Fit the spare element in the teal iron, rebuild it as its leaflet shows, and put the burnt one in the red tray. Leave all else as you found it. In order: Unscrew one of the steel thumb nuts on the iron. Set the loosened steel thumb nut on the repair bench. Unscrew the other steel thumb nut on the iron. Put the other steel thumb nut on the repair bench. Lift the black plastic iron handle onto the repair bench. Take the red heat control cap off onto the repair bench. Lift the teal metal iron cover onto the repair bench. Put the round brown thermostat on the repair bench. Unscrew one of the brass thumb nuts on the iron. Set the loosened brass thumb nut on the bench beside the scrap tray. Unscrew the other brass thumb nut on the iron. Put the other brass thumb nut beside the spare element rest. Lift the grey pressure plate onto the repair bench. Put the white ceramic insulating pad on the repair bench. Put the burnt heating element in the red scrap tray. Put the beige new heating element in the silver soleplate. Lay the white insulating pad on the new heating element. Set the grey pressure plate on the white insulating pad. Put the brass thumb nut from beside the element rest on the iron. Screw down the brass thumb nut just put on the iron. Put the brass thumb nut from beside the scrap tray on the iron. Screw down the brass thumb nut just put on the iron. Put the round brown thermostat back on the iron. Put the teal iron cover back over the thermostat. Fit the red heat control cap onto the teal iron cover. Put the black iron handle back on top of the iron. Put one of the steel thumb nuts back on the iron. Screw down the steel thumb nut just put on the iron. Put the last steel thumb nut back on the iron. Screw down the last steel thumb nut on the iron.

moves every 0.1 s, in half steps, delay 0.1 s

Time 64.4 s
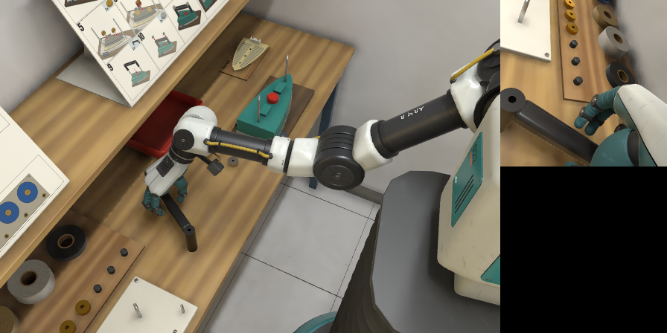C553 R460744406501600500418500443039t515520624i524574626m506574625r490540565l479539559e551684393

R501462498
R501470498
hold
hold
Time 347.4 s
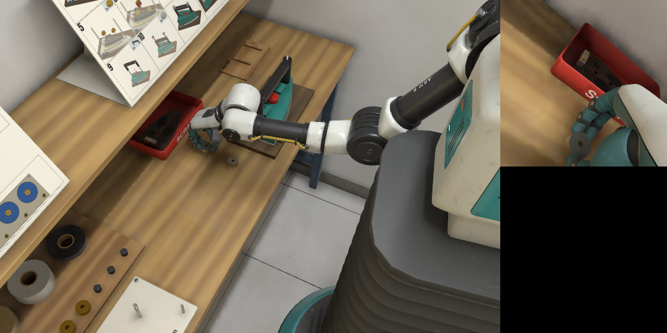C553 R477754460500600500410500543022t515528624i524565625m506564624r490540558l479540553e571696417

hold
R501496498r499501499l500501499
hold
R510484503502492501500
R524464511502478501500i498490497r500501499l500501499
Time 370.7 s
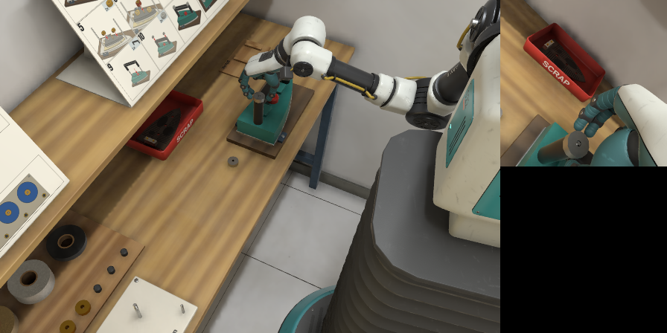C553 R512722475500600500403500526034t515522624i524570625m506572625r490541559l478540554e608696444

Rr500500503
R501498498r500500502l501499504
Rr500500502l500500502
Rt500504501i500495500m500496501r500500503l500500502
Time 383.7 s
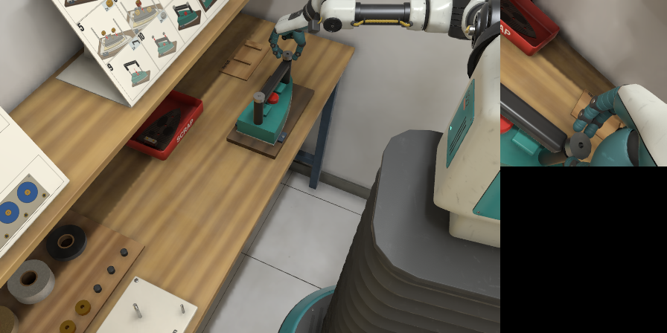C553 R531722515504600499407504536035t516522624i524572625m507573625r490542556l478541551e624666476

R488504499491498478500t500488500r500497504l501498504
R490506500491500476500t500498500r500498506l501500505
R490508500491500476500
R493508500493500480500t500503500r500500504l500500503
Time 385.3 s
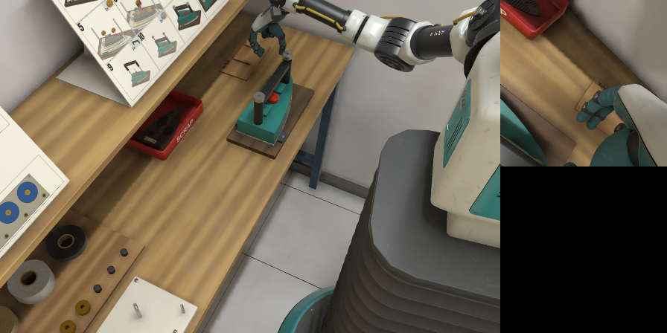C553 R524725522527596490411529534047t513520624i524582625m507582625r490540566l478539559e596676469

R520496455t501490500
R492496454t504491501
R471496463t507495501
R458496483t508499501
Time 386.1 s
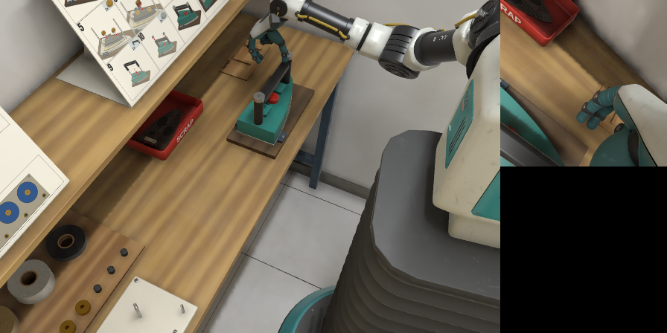C553 R519725515527596489411529534061t520506624i524582625m507582625r490540566l478539559e591679465

R531496536t491507500
R547498518t489502500
R552500494t490497500
R540500470t493491500
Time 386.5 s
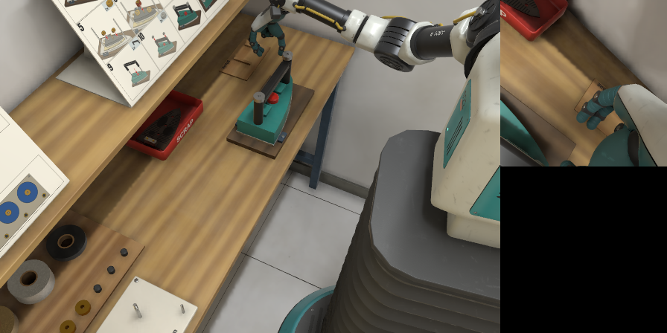C553 R523724522527596490411529534046t515522624i524582625m507582625r490540566l478539559e596676469

R521498453t498489500
R495496451t502490500
R473494459t506493501
R457496480t508498501
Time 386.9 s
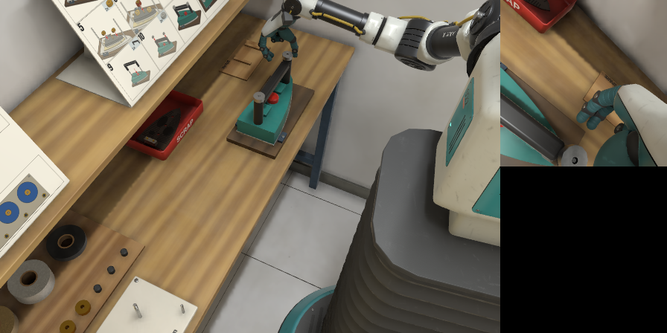C553 R527725515527596490411529534060t507507623i524582625m507582625r490540566l478539559e600679467

R453496502t508503501
R463496525t505507501
R483496539t501510501
R507496543t497510500
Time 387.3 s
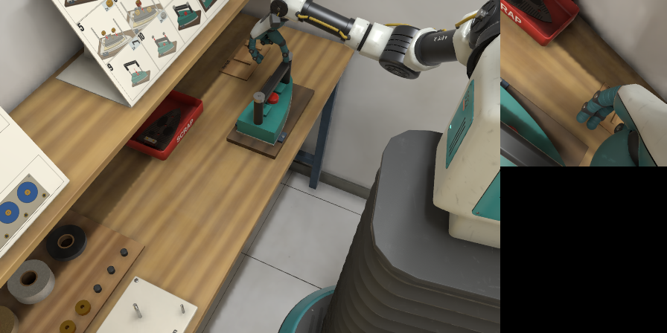C553 R520725515527596489411529534064t519503624i524582625m507582625r490540566l478539559e592679465

R529496537t492508500
R548496519t489503499
R552498494t491498500
R543498470t493492500
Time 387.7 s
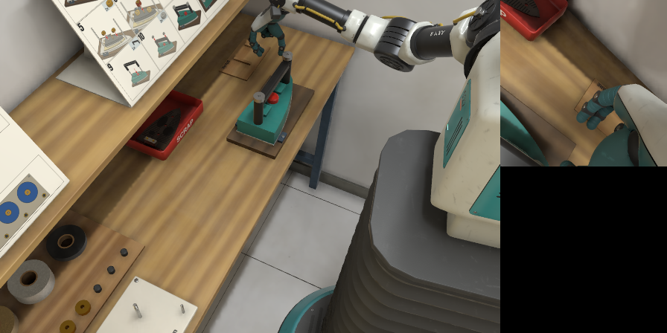C553 R522724522527596490411529534046t518521624i524582625m507582625r490540566l478539559e592676468

R527498455t498489501
R512496461t502490501
Rt505493501
Rt504498500
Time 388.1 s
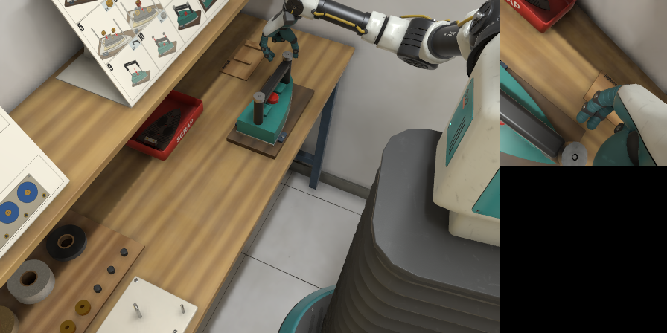C553 R529724516527596490411529534057t511511624i524582625m507582625r490540566l478539559e604677469

Rt503501500
R500498500
hold
R498496496t501502500
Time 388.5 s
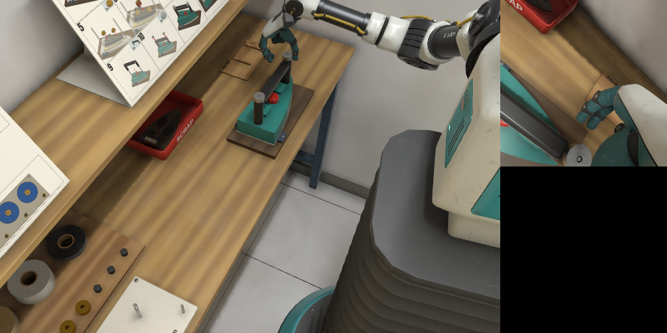C553 R528725516527596490411529534057t514510624i524582625m507582625r490540566l478539559e604677469

R484496485
R469496479t501502500
R457496487t501503500
R454496505t501505500
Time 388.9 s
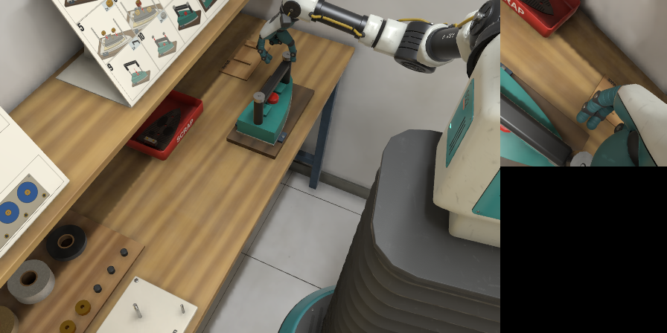C553 R525725514527596489411529534060t515507624i524582625m507582625r490540566l478539559e598679466

R466496525
R484496538t497508499
R510496543t495505499
R531496536t492504499
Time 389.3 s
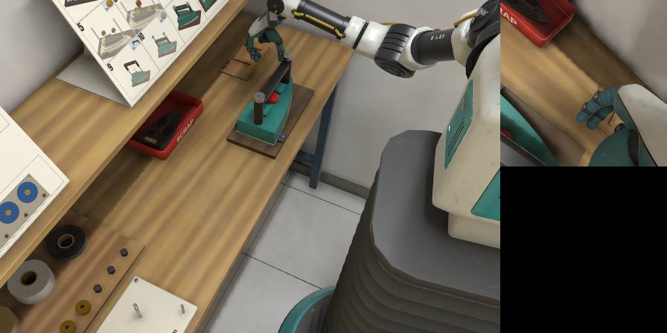C553 R519725518527596489411529534054t520514624i524582625m507582625r490540566l478539559e589677466

R543496516t495499500
R547498491t496495501
R537496468t499494501
R524496455t502493501
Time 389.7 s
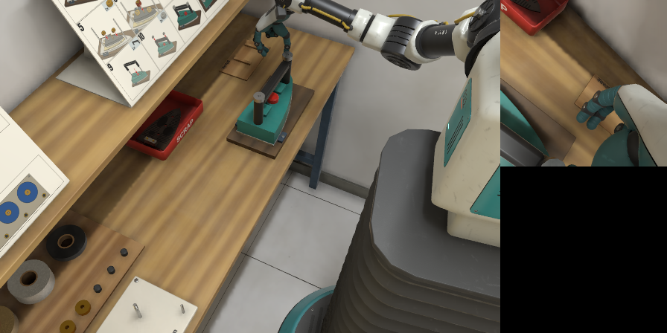C553 R526725521527596490411529534051t511516624i524582625m507582625r490540566l478539559e600676469

R509496464t504495500
R502496481t505497500
Rt502500500
hold
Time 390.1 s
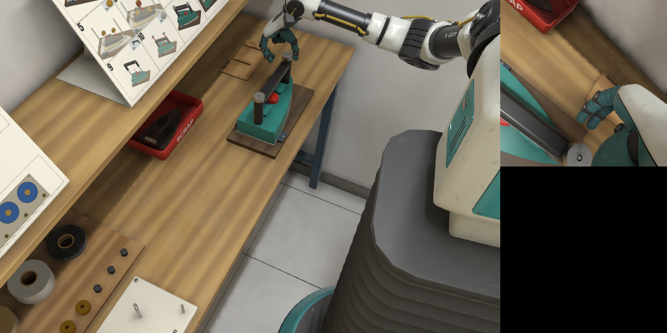C553 R528724516527596490411529534058t515509624i524582625m507582625r490540566l478539559e604677469

Rt500502500
hold
R498496496
R482496487
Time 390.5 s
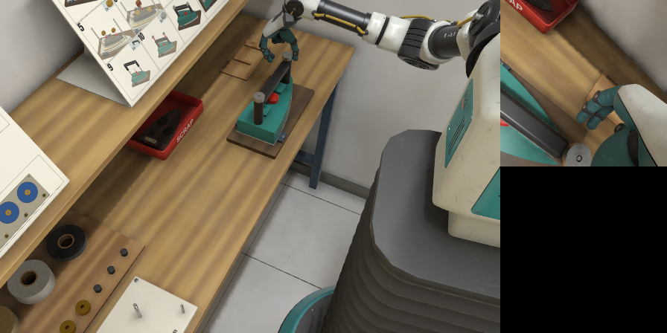C553 R528725516527596490411529534057t515510624i524582625m507582625r490540566l478539559e604677469

R467496477
R455496486t501503500
R456496504
R465496526t499507500
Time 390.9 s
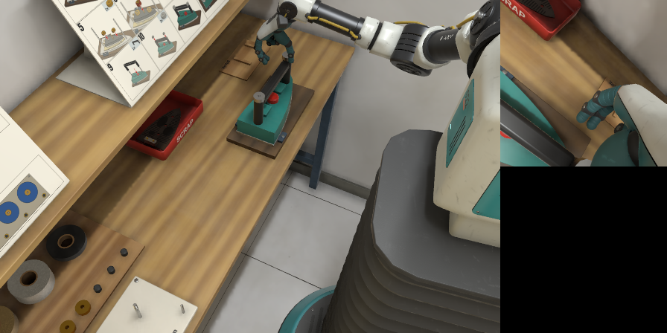C553 R522725514527596489411529534061t517507624i524582625m507582625r490540566l478539559e595679466

R483496539t497507500
R508496542t495506500
R531496536t493503500
R545496514t495500500
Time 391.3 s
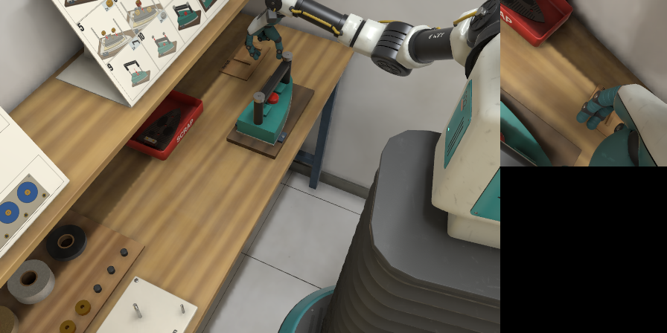C553 R519725519527596489411529534052t517515624i524582625m507582625r490540566l478539559e589677466

R549496492t496496500
R540496467t497492500
R527496455500500503500t501491500
R515490464507500518500t503492500
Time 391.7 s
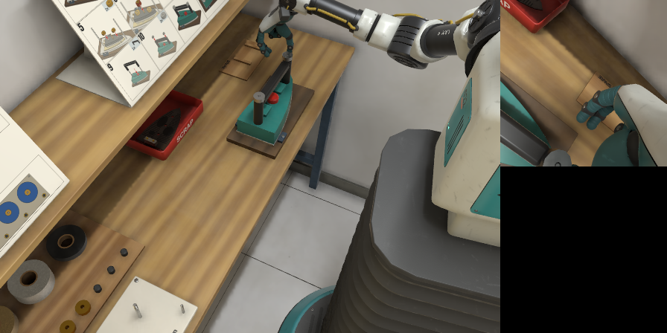C553 R528725519527596490411529534053t509514624i524582625m507582625r490540566l478539559e603677470

R512484481513500532500t505496500
R512480494514500538500t503499500
R509482494512500537500t502501500
R504488495507500523500
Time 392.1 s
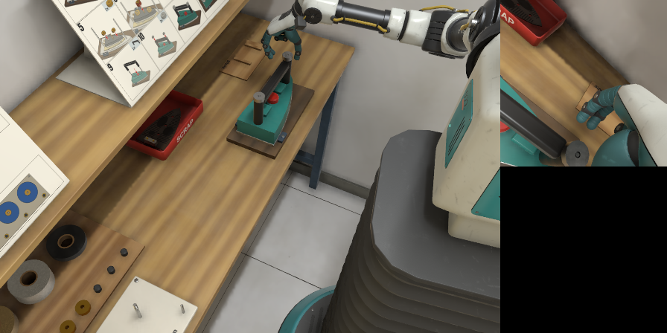C553 R529722516507600498407508536058t514509624i524582625m507582625r490540566l478539559e623668475

Rt501502500
R497496498
hold
hold
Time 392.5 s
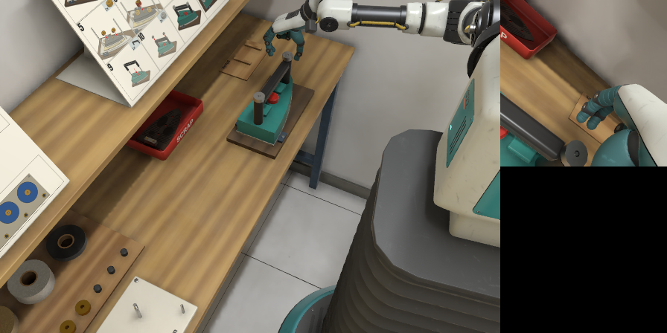C553 R529721516500600500407500536056t515511624i524582625m507582625r490540566l478539559e626666476

hold
R497504500495500486500
R494510501490500470500
R491514498485500461500
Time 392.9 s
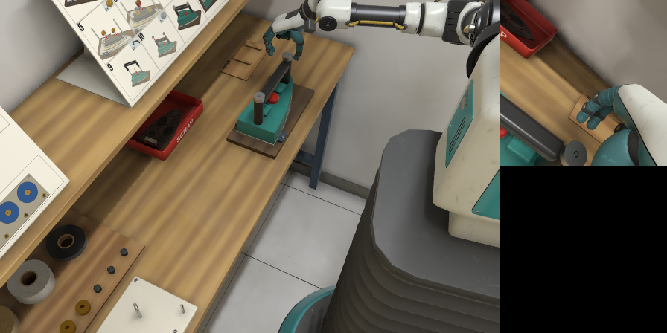C553 R529722516503600499407503536056t515511624i524582625m507582625r490540566l478539559e624667475

R488512496485500461500
R475506486489500474500
R463500479
R457496487
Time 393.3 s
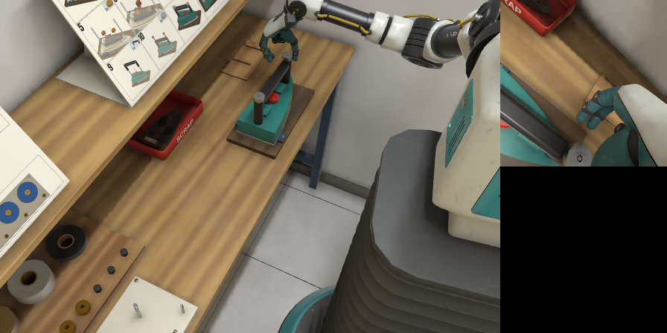C553 R526725514527596489411529534058t515509624i524582625m507582625r490540566l478539559e601678468

R458496506
R468496526t499506500
R483496542
R506496552t495506500
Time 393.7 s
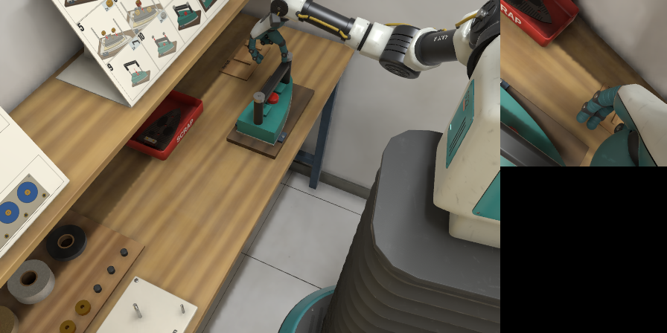C553 R519725516527596489411529534058t520509624i524582625m507582625r490540566l478539559e590678466

R528496552t492504500
R552498527t494500500
R559496492t499498500
R543494457t501497500
